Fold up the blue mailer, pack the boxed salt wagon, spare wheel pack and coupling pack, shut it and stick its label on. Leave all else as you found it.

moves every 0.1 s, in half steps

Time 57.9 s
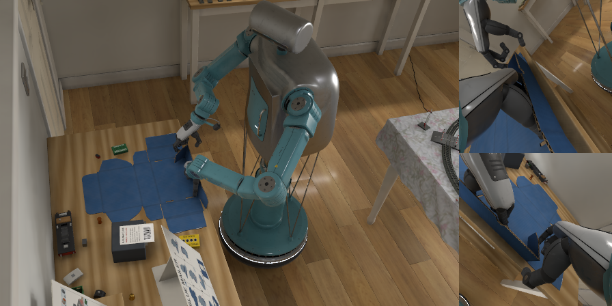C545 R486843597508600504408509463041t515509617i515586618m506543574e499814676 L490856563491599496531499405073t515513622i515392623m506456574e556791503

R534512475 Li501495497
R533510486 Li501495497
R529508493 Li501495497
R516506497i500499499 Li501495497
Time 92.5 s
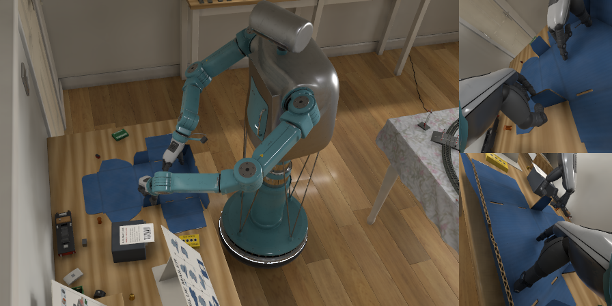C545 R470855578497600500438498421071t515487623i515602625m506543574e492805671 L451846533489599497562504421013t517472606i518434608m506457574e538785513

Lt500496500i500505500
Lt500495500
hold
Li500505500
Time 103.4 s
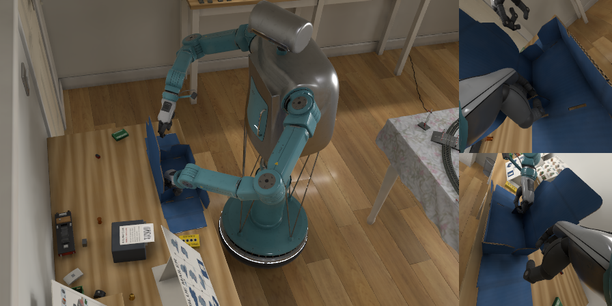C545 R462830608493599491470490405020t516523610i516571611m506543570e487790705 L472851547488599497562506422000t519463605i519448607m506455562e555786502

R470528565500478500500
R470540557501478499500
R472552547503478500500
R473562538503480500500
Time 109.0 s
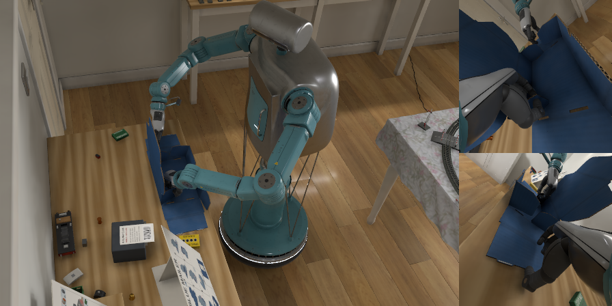C545 R453857621494599484498484401037t514510610i515580611m506543574e492797709 L472851547488599497563505422000t519463605i519449607m506455560e555786502

R504500486t502503503i500503504
R502488485496500493500t503498511i500509513
R501472480495502488500t503494514i500510514
R501458483492510491500t502492512i500516510
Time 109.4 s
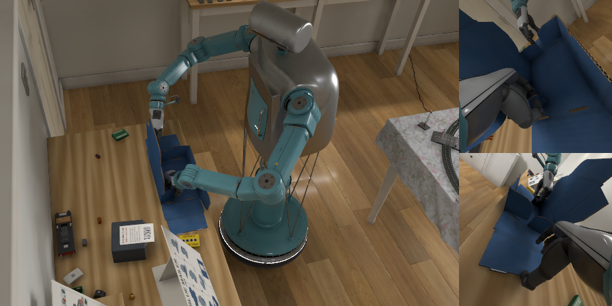C545 R453853618498598482496482402050t514502622i515591624m506543574e491797708 L472851546488599497563505422000t519463605i519449607m506454560e555786502

R502450485490518495500t503493506i500515502
R502444485490526501500t504495502i500512499
R504444483491530502500t501492499e499474525
R508444479493532501500t499491498e499480517
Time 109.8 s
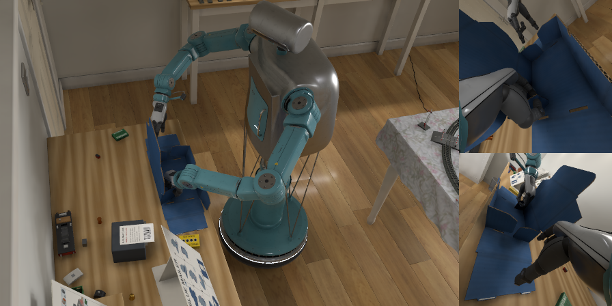C545 R454842615494597476480476405063t517495625i515604624m506543574e492793713 L472851546488599497562505422000t519463605i519449607m506454560e555786502

R513444472494534500500
R514452468497536500500t498495498
R514458465499536499500t499498499
R513464464500538500500
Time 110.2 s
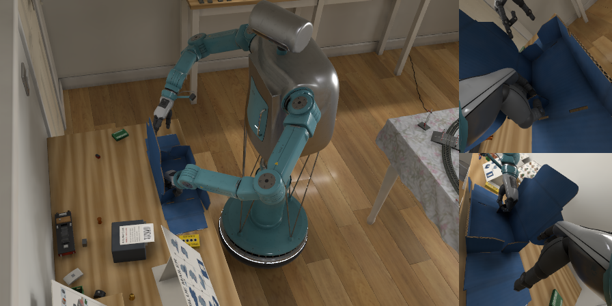C545 R457831609488596476457473414071t515488623i515605624m506543574e492794711 L472851546488599497562505422000t519463605i519449607m506454560e555786502

R515470460500538500500
R516476458500538500500
R516480461500538500500
R517486463500538500500
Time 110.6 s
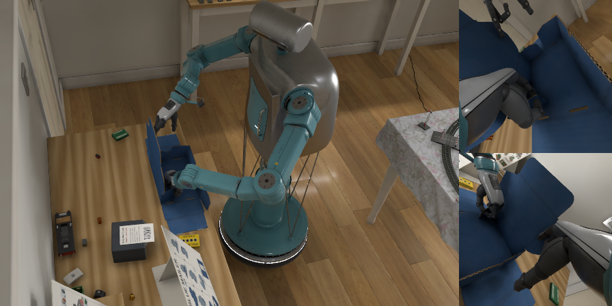C545 R460825601482596480435473429071t515488623i515605624m506543574e491801699 L472851546488599497562505422000t519463605i519449607m506454560e555786502

R517490465500538500500
R517496468501536501500
R516502470501536501500
R511508476503536497500e505512434
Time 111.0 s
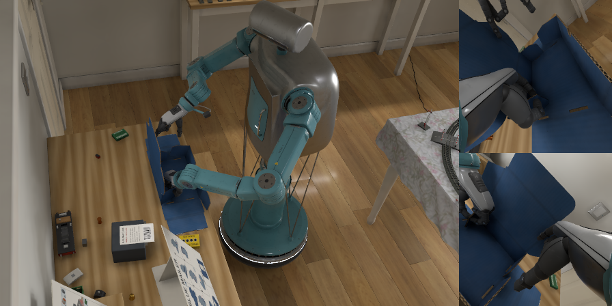C545 R464824595477596486418473450071t515488623i515605624m506543574e493807684 L472851546488599497562505422000t519463605i519449607m506454560e555786502

R506512483506534492500
R502518490509526483500
R497522494513520475500
R500524500517512474500
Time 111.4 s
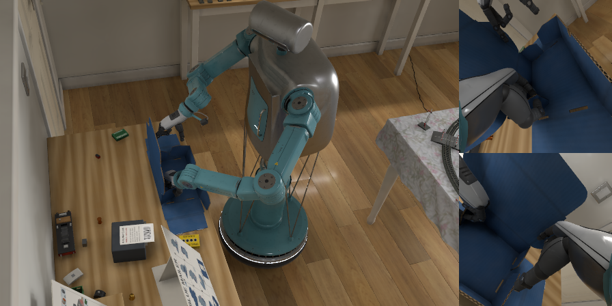C545 R465827593486599496407486467071t515488623i515605624m506543574e494807672 L472851546488599497562505422000t519463605i519449607m506454560e555786502

R507524505518504478500
R519522512512500489500
R529520517
R535518517500508503500
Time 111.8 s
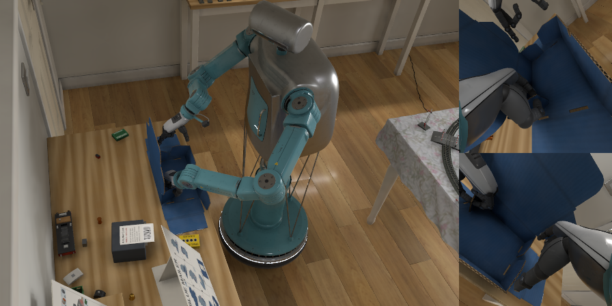C545 R470832596496600504405497468071t515488623i515605624m506543574e495808671 L472851546488599497562505422000t519463605i519449607m506454560e555786502

R533518513498516507500
R529522506495518515500
R527526503494518527500
R518526502494512532500e515516505
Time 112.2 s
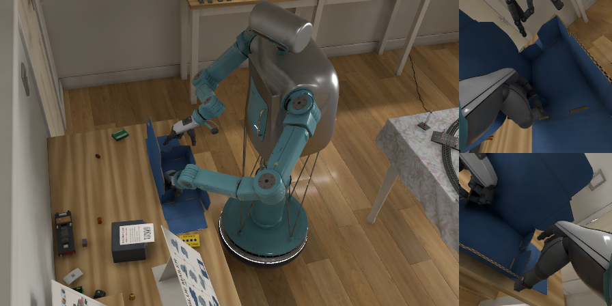C545 R477837598481598502403482482071t515488623i515605624m506543574e500813671 L472851546488599497562505422000t519463605i519449607m506454560e555786502

R511522501494506532500e510510508
R503514500496502520500
R499508499498500507500
hold
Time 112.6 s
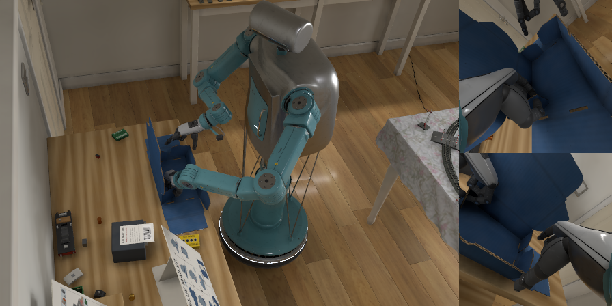C545 R478839598469595500406469484071t515488623i515605624m506543574e501815672 L472851546488599497562505422000t519463605i519449607m506454560e555786502

R497502500
hold
hold
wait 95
R494476508t500510502i500489502
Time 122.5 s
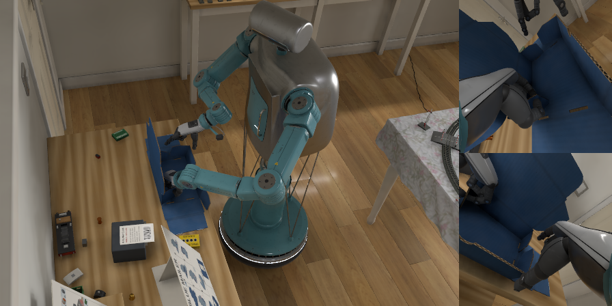C545 R478838598469595500406469484071t515488623i515605624m506543574e501815673 L472851546488599497562505422000t519463605i519449607m506454560e555786502

R489452518501496499500t500515502i500484501
R483458520503482497500t500516498i500483496 L507532499
R479480522503470494500t500512494i500487490
R473500527502464493500t500510488i500495493 L507534499
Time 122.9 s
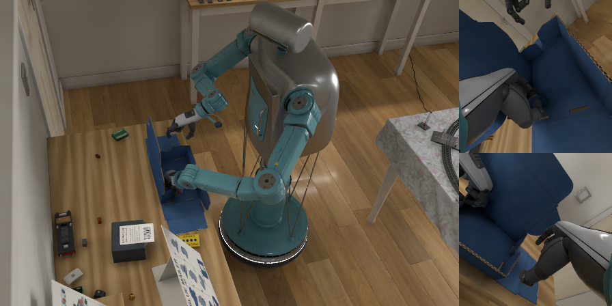C545 R474831603472596497409472469042t515507621i515584618m506543574e497812680 L472851547488599497562505422000t519463605i519449607m506454560e555786502

R469510531502464493500t500505492i500496492e482472587 L507536499
R470514530503464494500t500503493i500497493 L507538499
R472514526503464494500t500503497i500497498
R475516523502464493500t500508497i500495499m500500498
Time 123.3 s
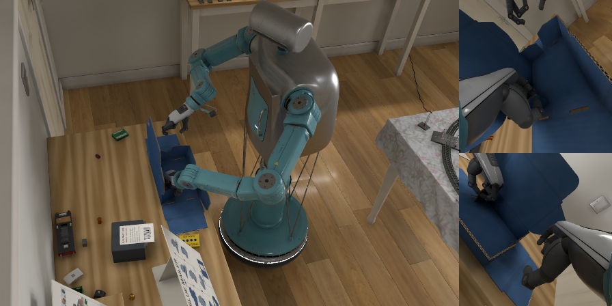C545 R469834609477597492420477445035t515512612i515581613m506543574e494806697 L472851547487599497563506422000t519463605i519449607m506454560e555786502

R475516523502464493500t500503499i500499500m500501500 L509540498
R472516523503462492500t500504499i501496498m500500499
R472518523503462492500t500505499i501495498m500500497
R472520523502464493500
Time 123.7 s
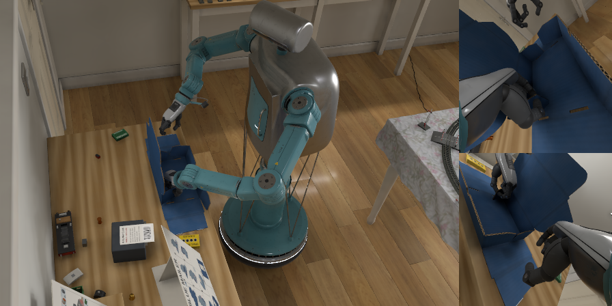C545 R464837614485598489437482424026t515518611i516575611m506544572e493798710 L472851547487599497563506422000t519463605i519449607m506454560e555787502

R472520523502464493500t500503499m500500497
R472520520503464494500t500494499i499506500m500500503
R474522519504464496500t500493499m500500504
R474526516506464497500e484464506
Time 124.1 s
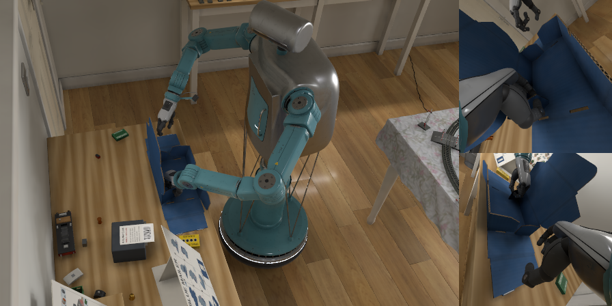C545 R460841619491599488456485411030t515516610i515578611m506543573e492791716 L472851547487599497563506422000t519463605i519449607m506454560e555787502

R475528514506464500500e483466499
R475528514506464500500e485474492
R472528514507462499500e487486485
R472528514507462499500e487496480
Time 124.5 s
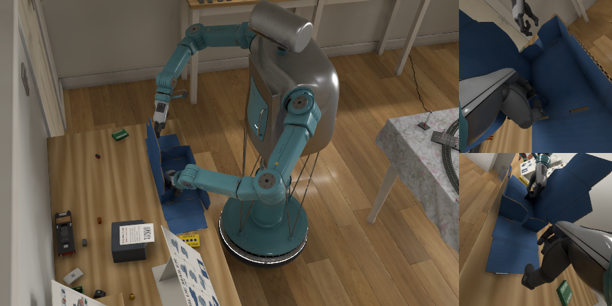C545 R455846622493599491481490402033t515513610i515580611m506544574e489785714 L472851547487599497563505422000t519463605i519449607m506454560e555786502

R477526510504466499500e490504477
R486518505503478500500
R494508500
hold
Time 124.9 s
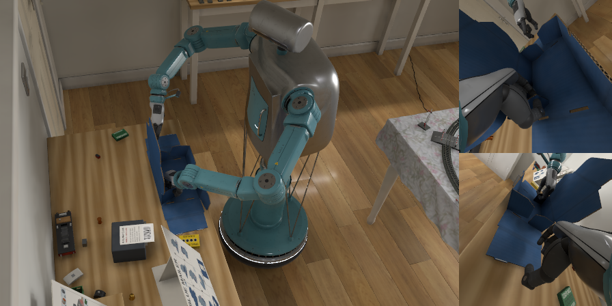C545 R452850624495600492498492400033t515513610i515580611m506544574e487786711 L472851547487599497563505422000t519463605i519449607m506454560e555786502

hold
R497530500
R497554500
R499550496
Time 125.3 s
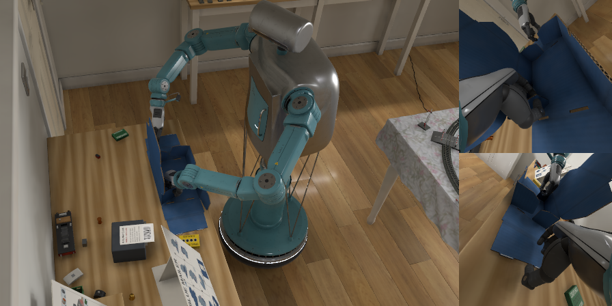C545 R452855624495600492498492400033t515513610i515580611m506544574e488789710 L472851547487599497563505422000t519463605i519449607m506454560e555786502

R499530493
R499514490
R501506486
R502504482
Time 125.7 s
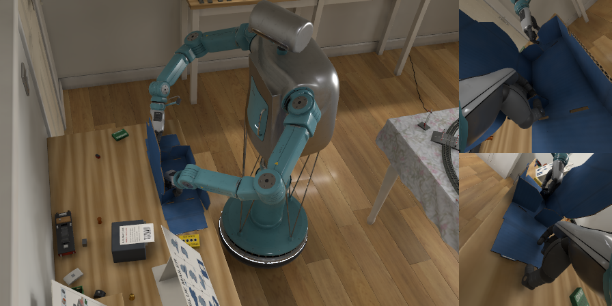C545 R453858622495600492498492400033t515513609i515580611m506544574e488790708 L472851547487599497563505422000t519463605i519449607m506454560e555786502

R504504480
R504504483
R504504483
R504498486
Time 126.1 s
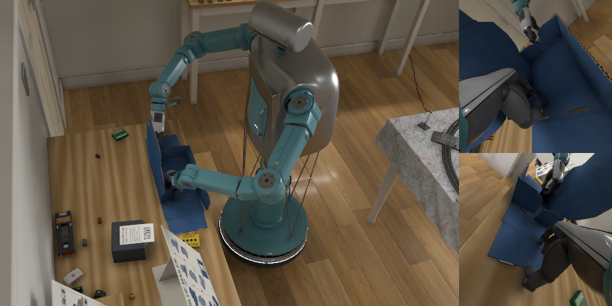C545 R453858621494600493498493400036t514510610i515580611m506544574e488790707 L472851547487599497563505422000t519463605i519449607m506454560e555786502

R504490486496500498500t502504499
R504482486
R504476486494500500500t503505498 L509538498
R504474480493498498500t503506497
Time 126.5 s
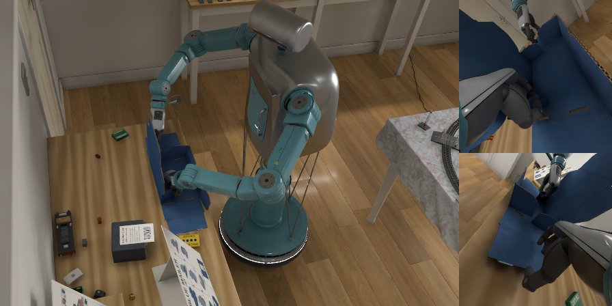C545 R453854621494599490498490401037t514510611i515580611m506544574e488789708 L472851547488599497563505422000t519463605i519449607m506454560e555786502

R504472478t504507497e494488500
R507472475493500498500e493486498
R508474471t504508496e494492497
R509480468493500498500e495498494
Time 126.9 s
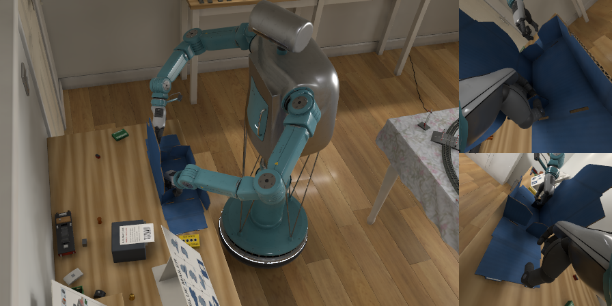C545 R455848616495599486499486401030t517516608i515580611m506544574e487787708 L472851547487599497563506422000t519463605i519449607m506454560e555787502

R499484482t499500500e497496497
R500490492t498497502
Rt498496502
hold
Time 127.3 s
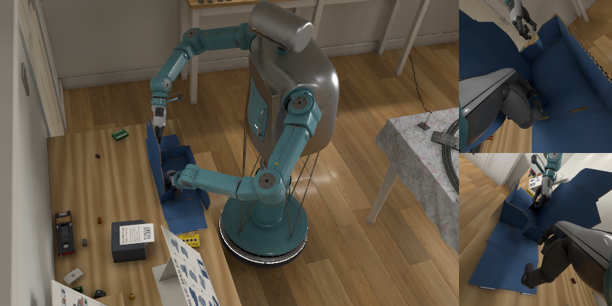C545 R455846615495599485499485401033t516514609i515580611m506544574e486787707 L472851547487599497563505422000t519463605i519449607m506454560e555786502

hold
hold
hold
R489508524497500500500
R482516546
